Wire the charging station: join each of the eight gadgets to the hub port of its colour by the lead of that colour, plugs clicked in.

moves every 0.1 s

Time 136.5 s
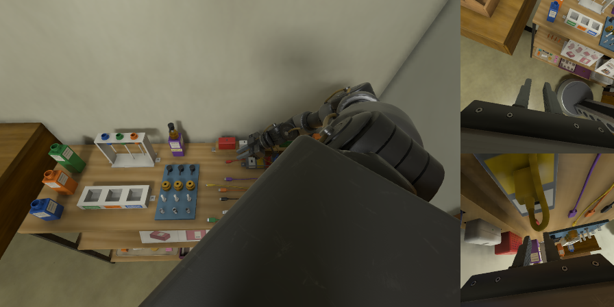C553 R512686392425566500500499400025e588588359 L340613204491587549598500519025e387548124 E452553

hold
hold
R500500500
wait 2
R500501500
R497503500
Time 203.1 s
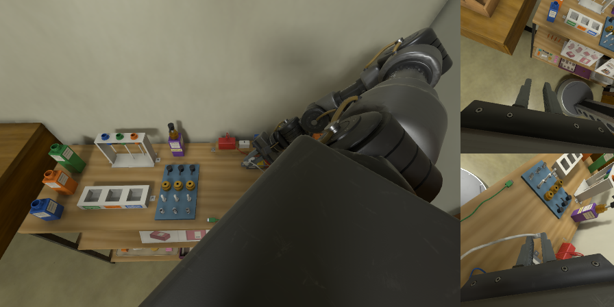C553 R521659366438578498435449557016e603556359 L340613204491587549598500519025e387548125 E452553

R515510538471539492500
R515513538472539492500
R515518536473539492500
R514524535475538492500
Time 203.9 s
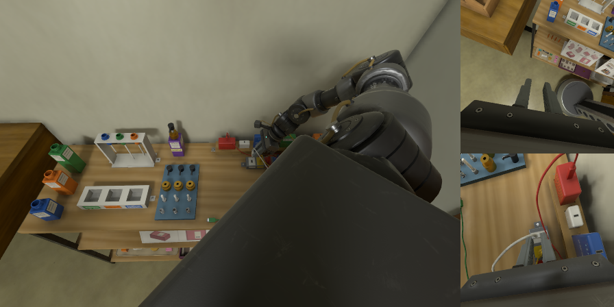C553 R530680388450587499498500600016e595568363 L340613204491587549598500519025e387548124 E452553

R501523501
R501515499e493509502
R500507499
hold
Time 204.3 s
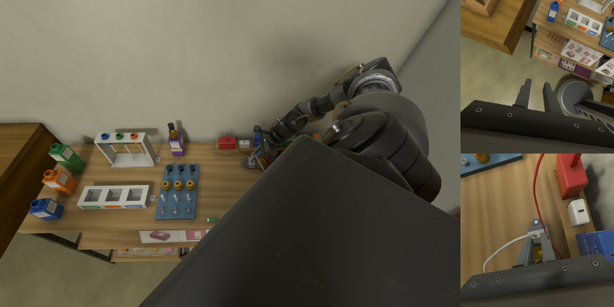C553 R531685389450587499498500600016e592573363 L340613204491587549598500519025e387548125 E452553

R500500500
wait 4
R500501500
R500502500
R500504500
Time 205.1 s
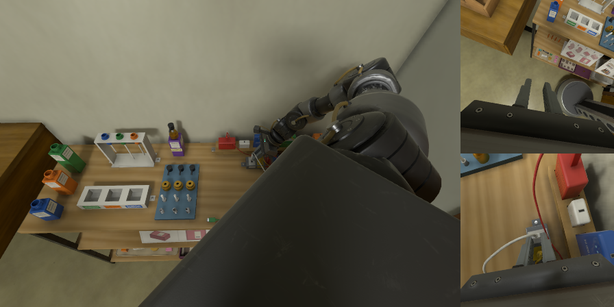C553 R531686389450587499498500600016e592573363 L340613204491587549598500519025e387548125 E452553

R500505500
R500506500
R500506500
R501506500
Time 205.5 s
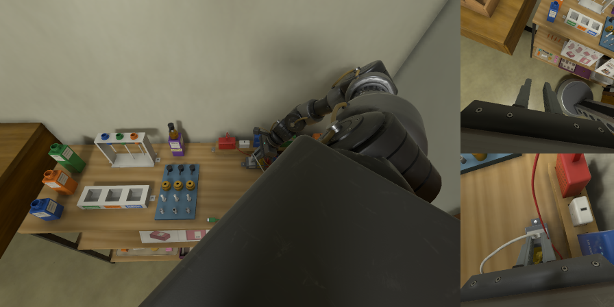C553 R530688389450587499498500600016e591575363 L340613204491587549598500519025e387548125 E452553

R501506500
R501507500
R501509500
R501510500
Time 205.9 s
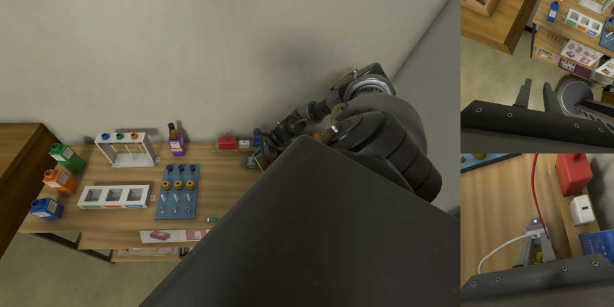C553 R531689389450586499498500600016e591576364 L340613204491587549598500519025e388548125 E452553

R500511500
R500510500
R501512500
R501515500
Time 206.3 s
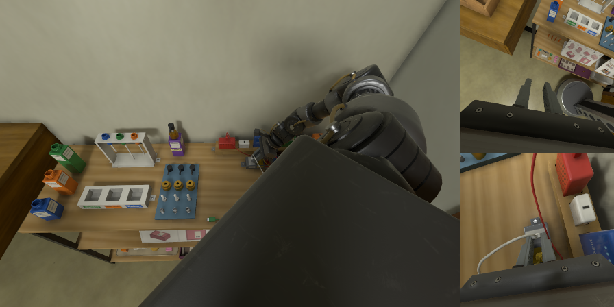C553 R530690390449586499498500600016e590578364 L340613205491586549598500519025e387548126 E452553

R500502502500500500500
R500502501499500499500
hold
R500502501500500499500
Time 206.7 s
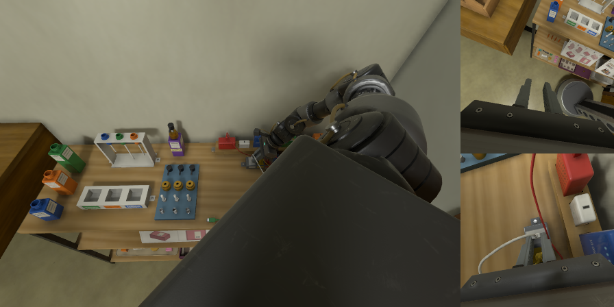C553 R530690388449586498498501600016e590577363 L340613204491587549598500519025e387548124 E452553

hold
hold
R500500500500500499500
R500498500
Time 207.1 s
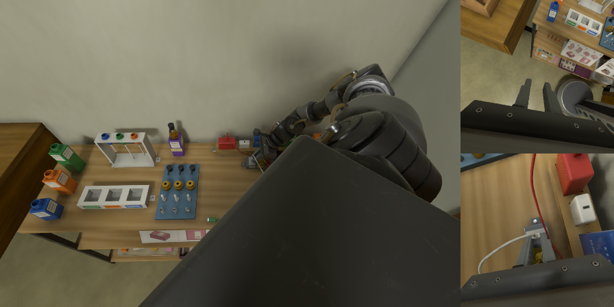C553 R531690389450587499498500600016e590577363 L340613204491587549598500519025e388548125 E452553

hold
hold
hold
R500499499
hold
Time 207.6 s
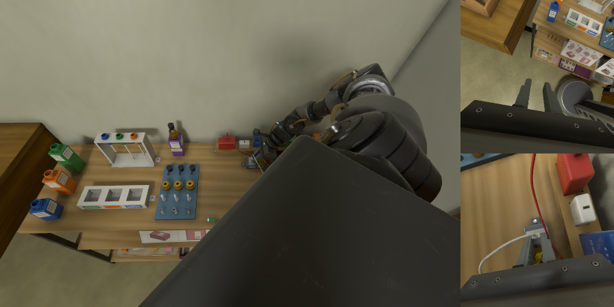C553 R530690388450587499498500600016e590577363 L340613204491587549598500519025e387548124 E452553

hold
hold
R500500500500500500500
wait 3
R500500500500500500510
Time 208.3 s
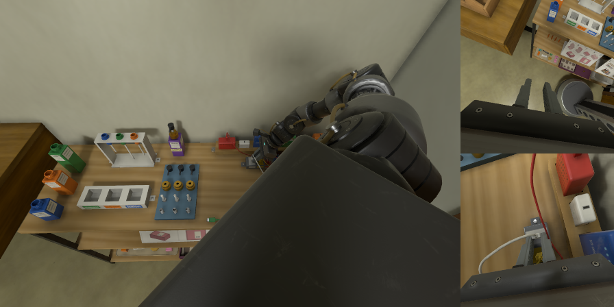C553 R530690389450587499498500600016e590577363 L340613204491587549598500519025e387548125 E452553

R500500500500500500509
hold
hold
R501498500
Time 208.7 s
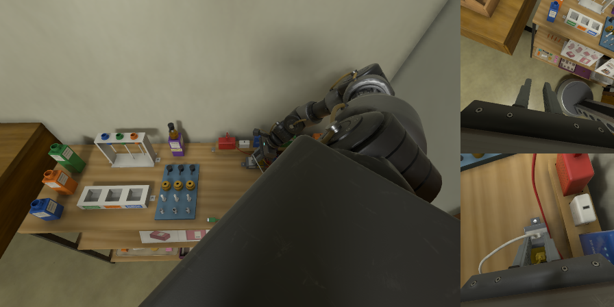C553 R530690389450587499498500600025e590577363 L340613204491587549598500519025e387548125 E452553

R503490500
R505480499500499500500
R507465495500499501500
R506456488502495502500
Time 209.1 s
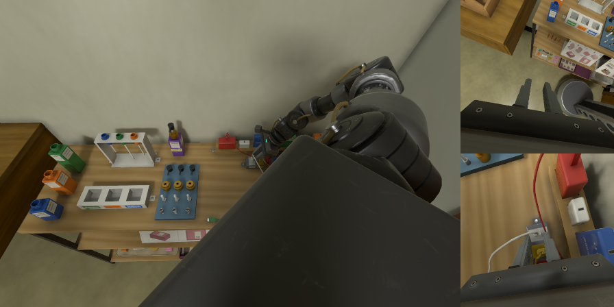C553 R532683388450587499497500600025e594571363 L340613204491587549598500519025e387548124 E452553

R500457476510483505500
R492467466518470507500
R488479463524463508500
R486488465526460509500
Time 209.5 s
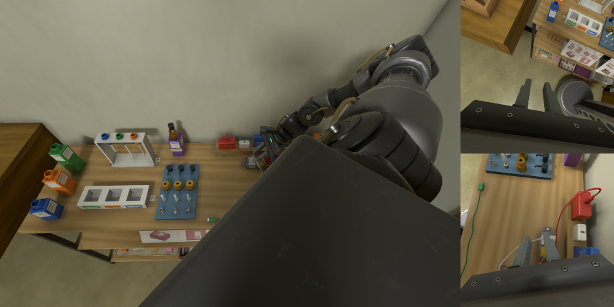C553 R530668377444583499465478591025e602559360 L340613204491587549598500519025e387548125 E452553

R485495466527461509500
R484498467528461509500
R483500466530462509500
R484502467531463509500
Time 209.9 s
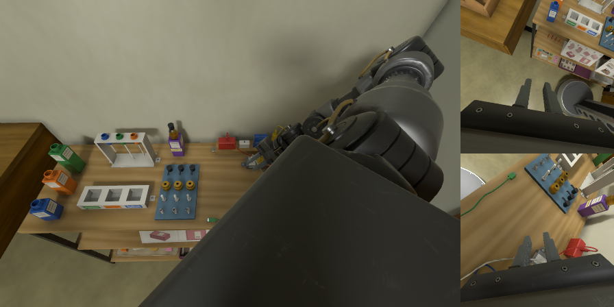C553 R524667363435576497431444546025e602560359 L340613204491587549598500519025e387548124 E452553

R484502467532464509500
R484502467533465509500
R483502467534466509500
R484503467534467509500
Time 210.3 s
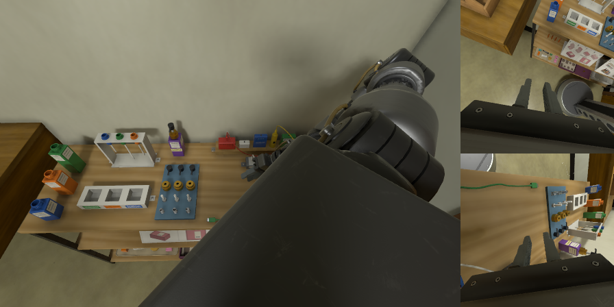C553 R517668350428569497432429482025e601567359 L340613204491587549598500519025e387548125 E452553

R483504468536467509500
R483505468536468510500e492525498
R483506468537469510500e490528497
R482508470538471510500e489531495
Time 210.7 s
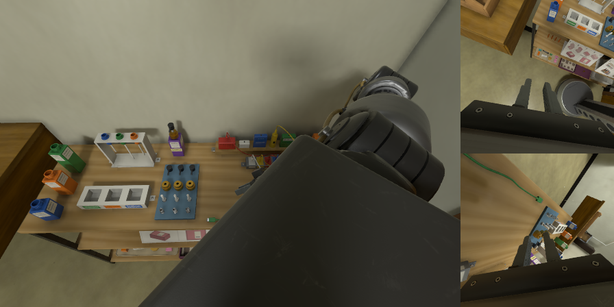C553 R511670337421561496462446425025e598577358 L340613204491587549598500519025e387548125 E452553

R482511471538472509500
R483516472537474509500
R481521475532479509500
R481527479524485507500
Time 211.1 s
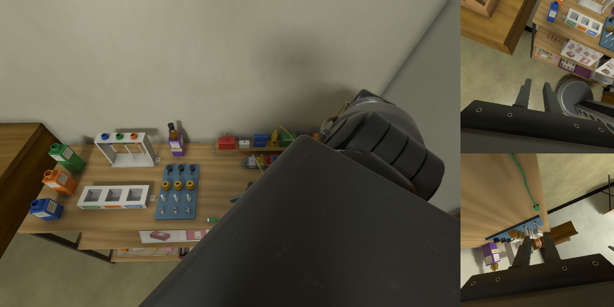C553 R503676326415553495498488401025e593591354 L340613204491587549598500519025e387548125 E452553

R483529486514492504500
R488527493
R492520497
R495514499500500500500
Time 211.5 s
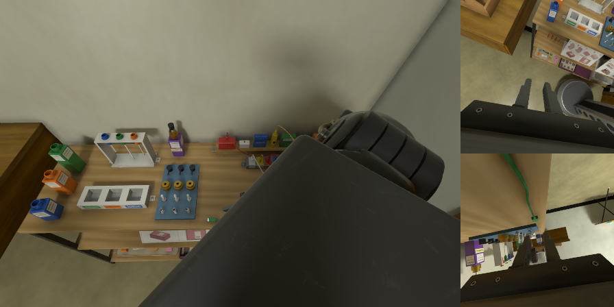C553 R498686322413550496505500400025e588602349 L340613204491587549598500519025e388548125 E452553

R498507500
hold
hold
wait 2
R494504500
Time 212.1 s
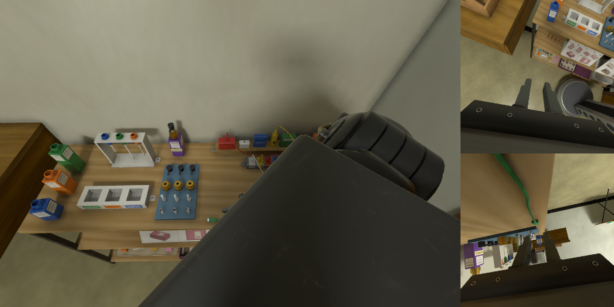C553 R497688322413550495505500400025e587604349 L340613204491587549598500519025e387548125 E452553

R487508500
R480513500
R478516500500501500500
R481517499
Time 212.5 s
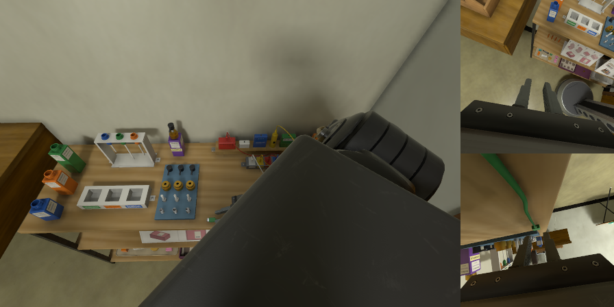C553 R489694322413550496505500400025e582609347 L340613204491587549598500519025e388548125 E452553

R485515499
R490511500
R494507500
hold
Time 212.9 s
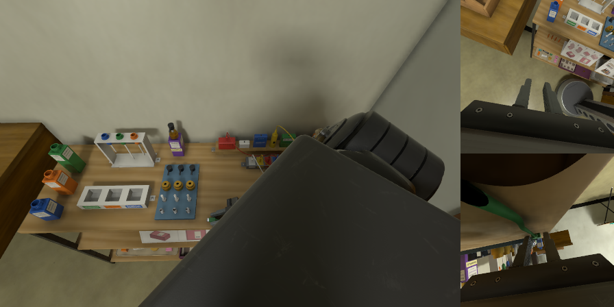C553 R486698321413550496505500400025e578613345 L340613204491587549598500519025e387548125 E452553

hold
R500501500500500499475
hold
hold
R500501501
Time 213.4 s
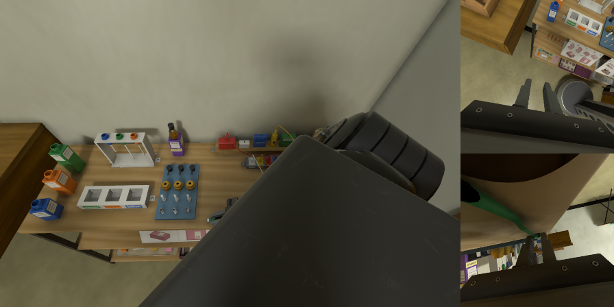C553 R486698321414550496505500400017e577613346 L340613204491587549598500519025e387548125 E452553

hold
hold
R501493501
R502482501
R504466501499501500500e511478516
